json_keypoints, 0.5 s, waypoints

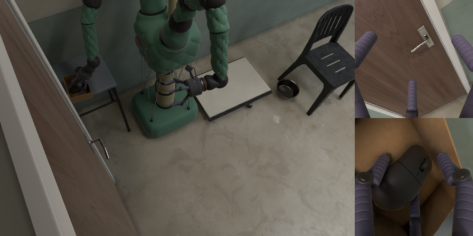R 631 -57 764, 63 -7 -77, 77 -8 63, 72. L 294 523 1235, 97 -21 -7, -22 -97 -8, 102. Camera 634 1074 2230, -28 -38 -88, -86 50 6
{"right": {"points": [556.0, -48.5, 856.5, 595.9, -53.0, 734.3, 667.0, -60.6, 792.7]}, "left": {"points": [176.9, 548.9, 1243.5, 280.4, 463.8, 1230.2, 307.2, 582.5, 1239.8]}}

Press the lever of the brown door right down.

{"right": {"points": [555.6, -49.1, 856.6, 590.3, -52.5, 730.7, 670.4, -61.2, 795.4]}, "left": {"points": [177.4, 549.4, 1243.7, 284.3, 479.4, 1231.6, 304.3, 567.9, 1238.8]}}
